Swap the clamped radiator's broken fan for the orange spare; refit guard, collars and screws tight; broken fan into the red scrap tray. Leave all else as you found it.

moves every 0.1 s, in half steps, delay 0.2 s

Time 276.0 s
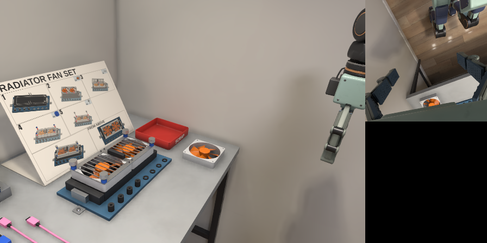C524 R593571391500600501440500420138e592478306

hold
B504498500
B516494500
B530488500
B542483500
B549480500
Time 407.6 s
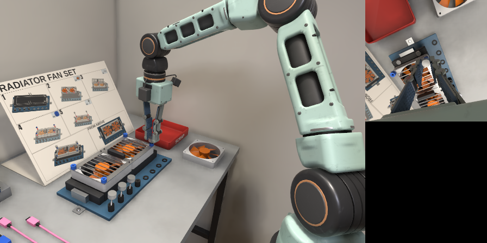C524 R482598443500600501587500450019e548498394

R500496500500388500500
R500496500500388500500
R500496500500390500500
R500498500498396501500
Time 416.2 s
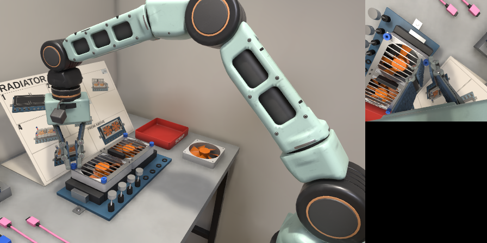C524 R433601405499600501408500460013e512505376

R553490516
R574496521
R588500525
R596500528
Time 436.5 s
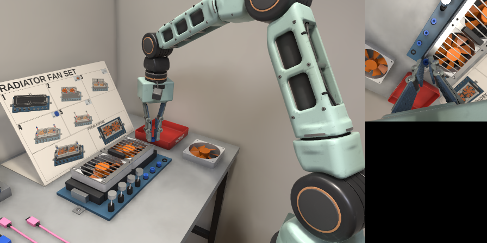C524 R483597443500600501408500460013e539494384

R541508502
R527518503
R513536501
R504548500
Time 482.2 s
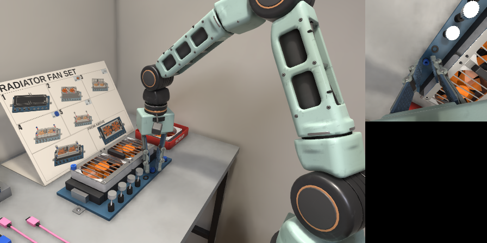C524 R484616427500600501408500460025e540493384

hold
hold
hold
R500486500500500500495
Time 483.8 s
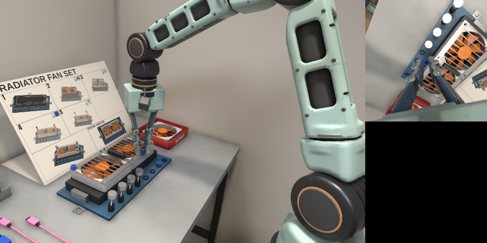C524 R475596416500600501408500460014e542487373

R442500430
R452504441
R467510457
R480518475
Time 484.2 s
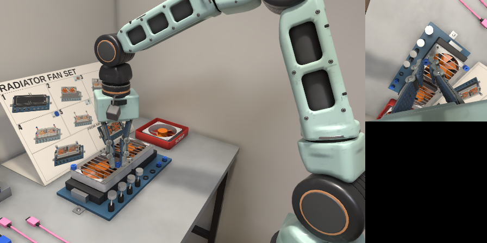C524 R461596399500600501408500460014e536489371

R489526489
R497524497
hold
hold
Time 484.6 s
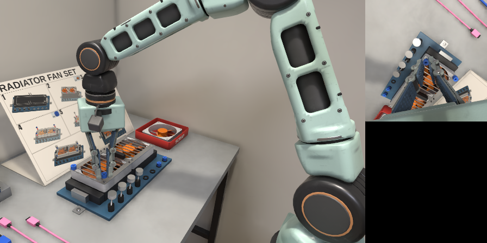C524 R456599393500600501408500460014e532490371

hold
R500500500
R500502500
R500506500
R500512500
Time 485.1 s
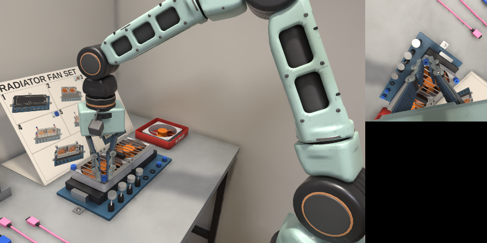C524 R456601393499600501408500460014e531491371

hold
hold
R499504503
hold
R497504503
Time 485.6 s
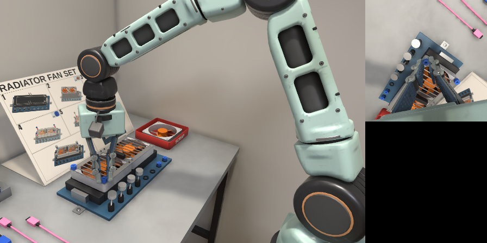C524 R456602393499600501408500460014e531491371

hold
R500500500
hold
R502500499
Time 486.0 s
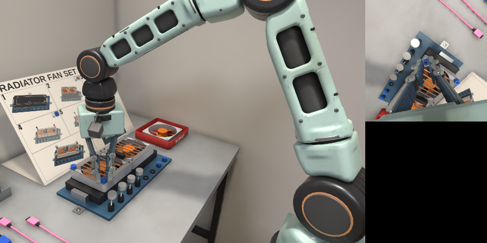C524 R456603393500600501408500460014e530491372

hold
hold
hold
R500500500500500500511
hold
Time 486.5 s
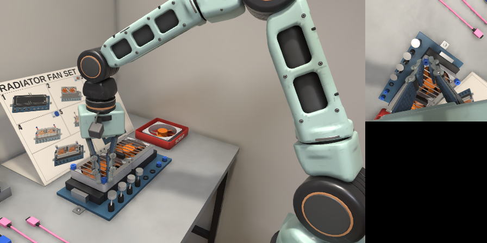C524 R456603393499600501408500460014e531491371

hold
hold
R500490500
R500470500
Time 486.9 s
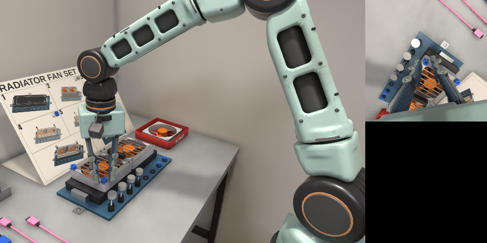C524 R456603393499600501408500460025e531491371

R504462505
R511468513
R522480530
R538492550
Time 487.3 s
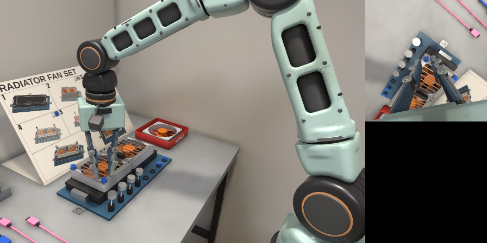C524 R456597394499600501408500460025e533490370

R553500568
R561502577
R563500583
R564500585
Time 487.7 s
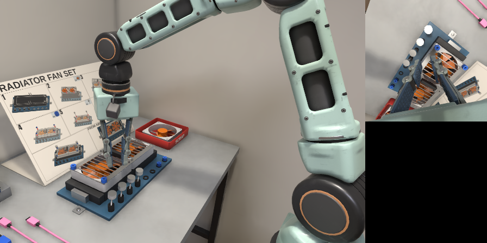C524 R464595404499600501408500460025e538488371

R563500583
R562500579e524504525
R554502569e522506526
R542506555
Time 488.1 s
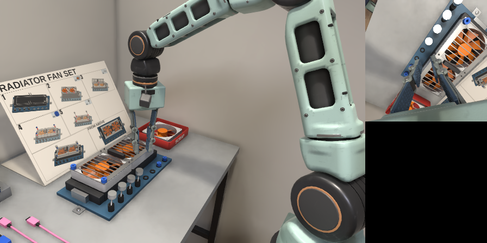C524 R479595422499600500408499460025e543488375

R525516533
R513530518
R507546508
R501556504
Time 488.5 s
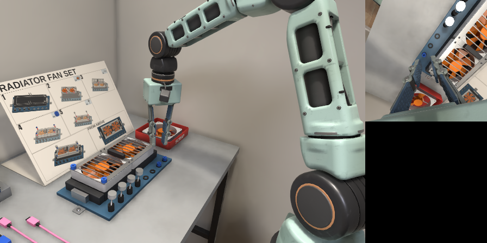C524 R488596434499600500408499460025e547489380

R500556500
R500550500
R500532500
R500514500
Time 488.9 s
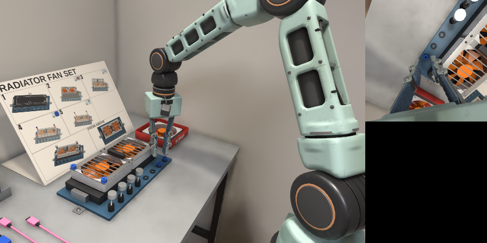C524 R489608435500600500408500460025e544492384

hold
hold
R500506500
R499514498
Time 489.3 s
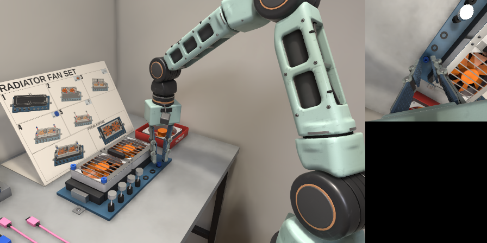C524 R489612435500600501408500460025e543494386

R499518498
R500516500
R502510499
hold
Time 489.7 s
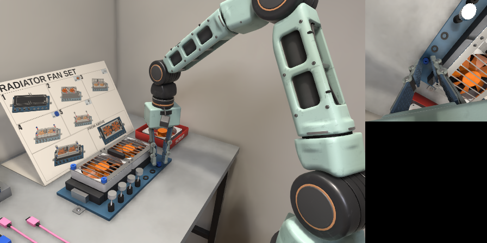C524 R489615435500600501408500460025e542494387

hold
hold
R500500500500500500484
hold
hold
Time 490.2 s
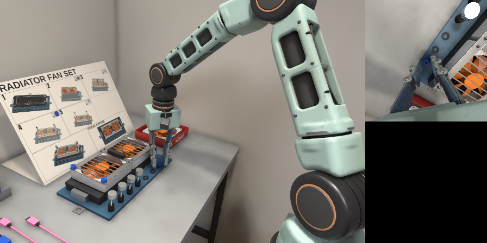C524 R489616435500600501408500460025e542495387

hold
hold
hold
R498496501500500500495
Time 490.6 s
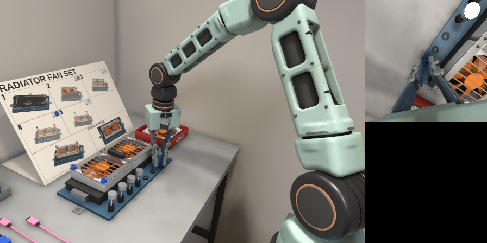C524 R489616435500600501408500460014e542495387

R500474500
R500448500
R500428500
R498422501
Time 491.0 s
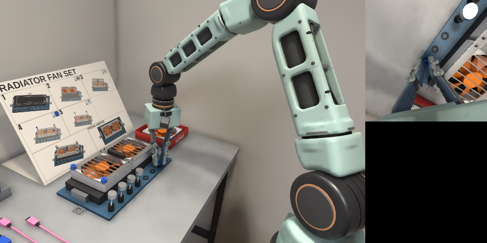C524 R489614435500600501408500460014e543494386

R493438505
R485462510
R465482522
R447494535
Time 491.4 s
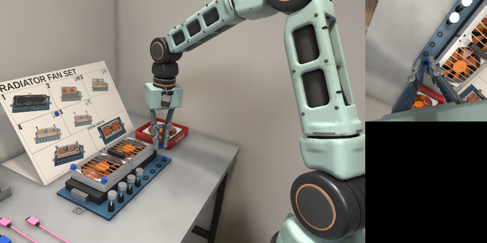C524 R488598435499600501408500460014e546490380

R430500546
R417502552
R415502553e445564553
R423502550
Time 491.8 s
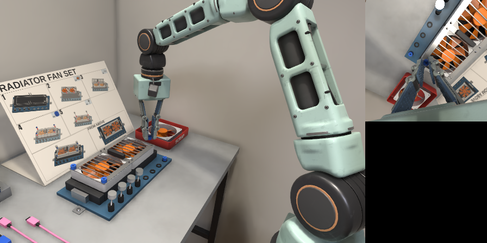C524 R478595442500600500408500460014e539496387

R440506540
R460512526
R478520515
R489526506
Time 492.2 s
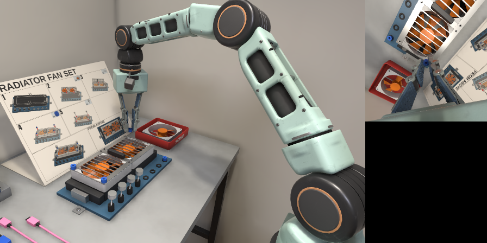C524 R461596453500600500408500460014e527510397

R496518501
R500508500
hold
hold
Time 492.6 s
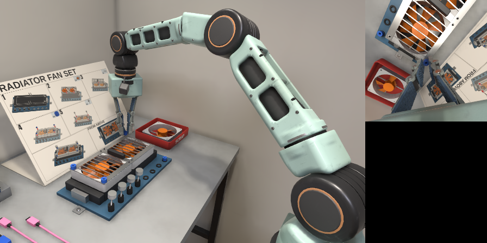C524 R458601455500600501408500460014e524514399

R503506501
R503510501
R500508500
hold
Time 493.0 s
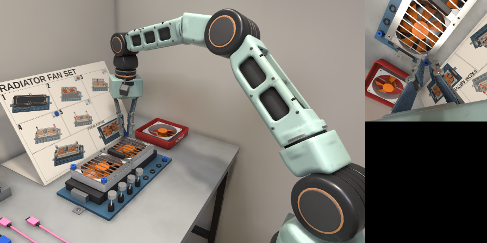C524 R458602455500600501408500460014e524514399

hold
hold
R497502497
hold
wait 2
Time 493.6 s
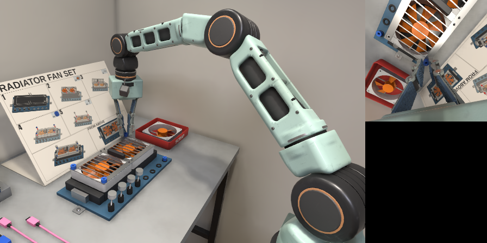C524 R458602455500600501408500460014e524514399

R503500501
hold
hold
hold
R500500500500500500511
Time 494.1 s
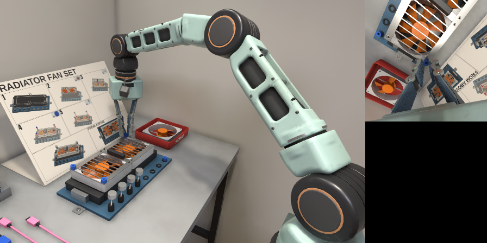C524 R458602455500600501408500460014e524514399

hold
hold
hold
R500490500
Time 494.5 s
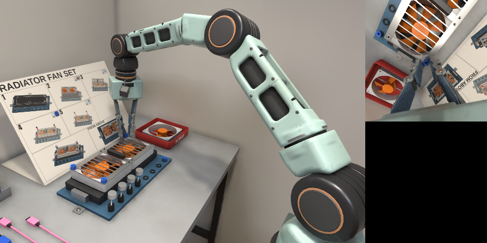C524 R458602455500600501408500460025e524514399

R500472500
R506462498
R513468495
R533480490
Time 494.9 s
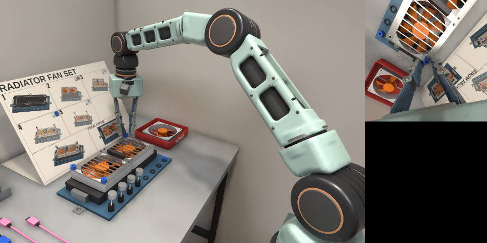C524 R458599455499600501408500460025e525513399

R553492482
R574496476
R588498473
R592500472
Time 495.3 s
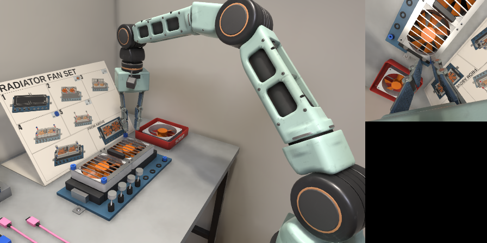C524 R465595453499600501408500460025e530506395

R588500473
R574502476
R553506482
R533520490
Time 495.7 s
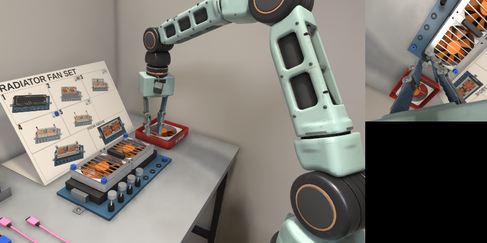C524 R485595446499600501408500460025e543494387

R516534496
R506546500e499510520
R502554499e496514523
R500554500e491516521
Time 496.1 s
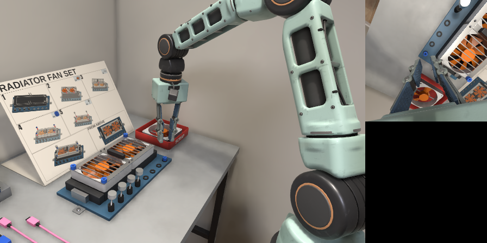C524 R493599444499600501408500460025e547492384

R498546501e491514516
R500532500
hold
hold
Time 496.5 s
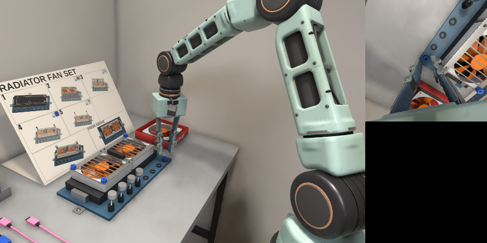C524 R493610444500600501408500460025e545495389

hold
hold
R500508500
R500516500
R500518500
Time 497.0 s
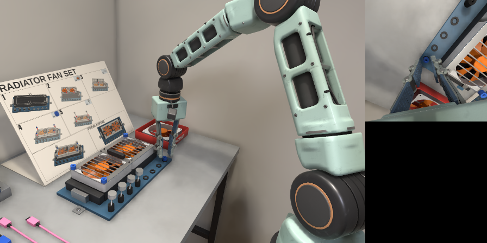C524 R493612444500600501408500460025e545496390

R500516500
hold
hold
hold
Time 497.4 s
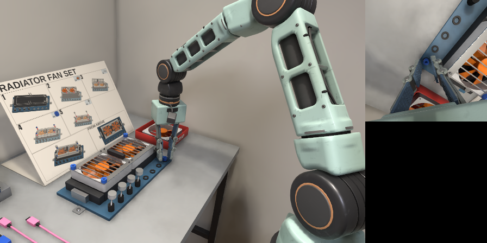C524 R493615444500600501408500460025e544497391

R500500500500500500484
hold
hold
hold
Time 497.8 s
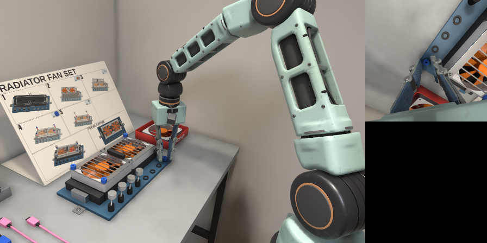C524 R493616444500600501408500460021e544497391

hold
hold
R500488500500500500495
R500464500
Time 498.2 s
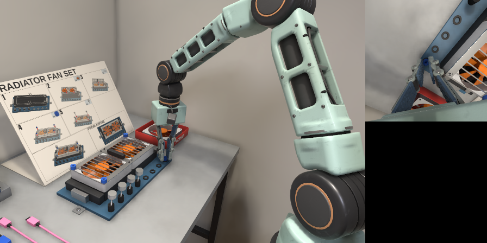C524 R493616444500600501408500460014e544497391

R500440500
R500426500
R496428500
R491446499
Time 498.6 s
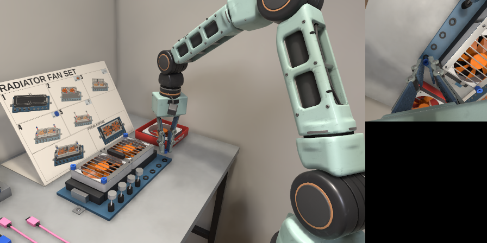C524 R493606444499600501408500460013e546494388

R478470500
R461486498
R454500498
R459508498
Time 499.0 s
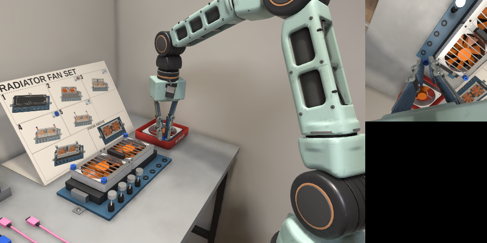C524 R490596444500600501408500460013e546492384

R472518500
R485526499
R494524500
hold
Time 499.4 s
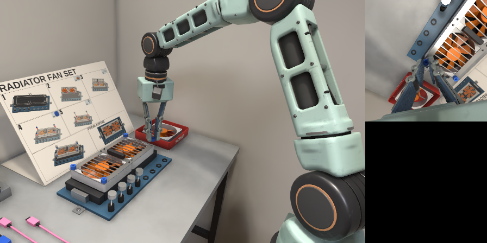C524 R482599443500600501408500460013e541495387

hold
hold
R500508500
R500514500
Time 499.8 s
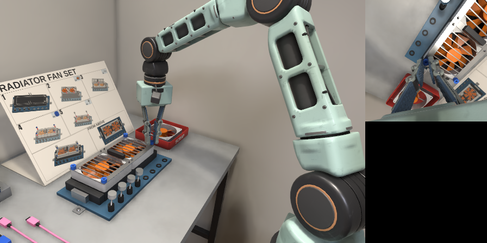C524 R482601443500600501408500460013e541496388

hold
R500502500
hold
hold
R500502500500500500516
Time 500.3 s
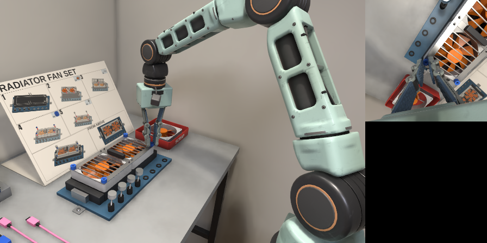C524 R482602443500600501408500460013e540496388

hold
hold
hold
hold
hold
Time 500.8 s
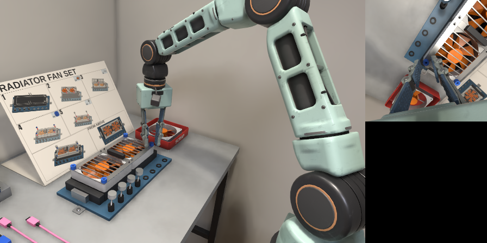C524 R482603443500600501408500460030e540496388

R500492500500484500500
R500478500500456500500
R500466500500432500500e523496504
R499460498500414500500e526496507
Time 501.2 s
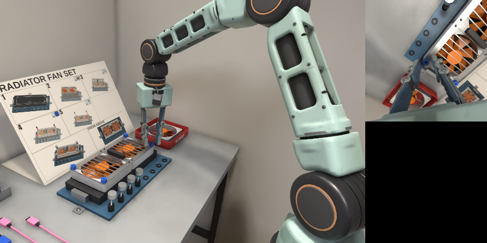C524 R482601443500600501413500451030e541496388

R500464494500410500500
R498474484502422499500
R496486467503428501500
R496494448501424502500
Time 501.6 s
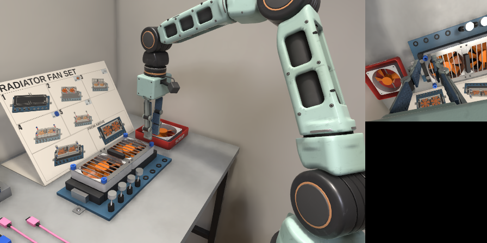C524 R482594442499600501457501410030e546495389

R494500434503416501500
R490500423503406503500
R491498418505402502500
R491500418505400502500e526482473
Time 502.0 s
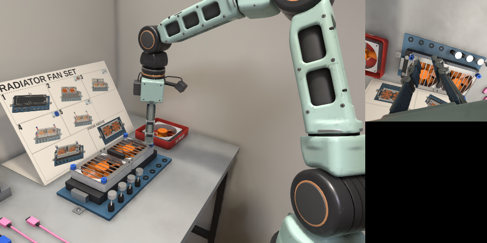C524 R480593430497600503518503402030e550491384

R491502424505408502500
R495504440504424500500
R495512459502448499500
R495524476500470500500
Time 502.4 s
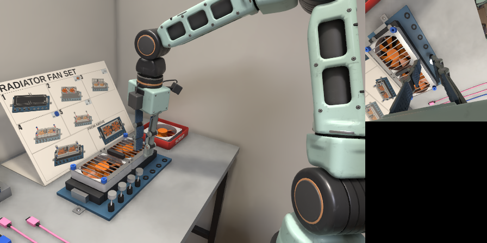C524 R478593413494600504578508438030e555487378

R496534491500486500500
R497538497
R497530499
R500514500
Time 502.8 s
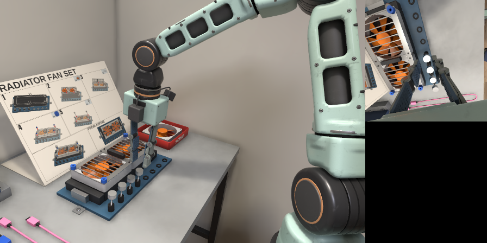C524 R477598408493600504589508455030e555487378

hold
hold
hold
R500508500501500502500
R500518500503500503500
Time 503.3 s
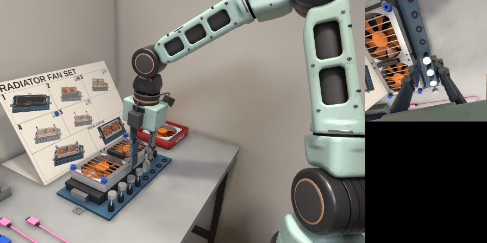C524 R477601408493600504589508455030e553488380

R502520499504500505500
R501518497
hold
hold
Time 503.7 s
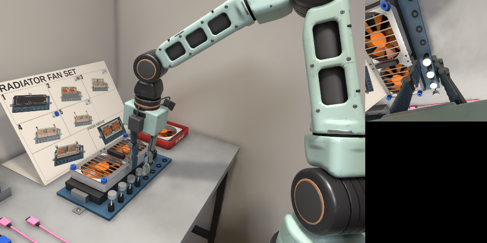C524 R477604408491599506589510455030e553488380

hold
R500500500501500502482
hold
hold
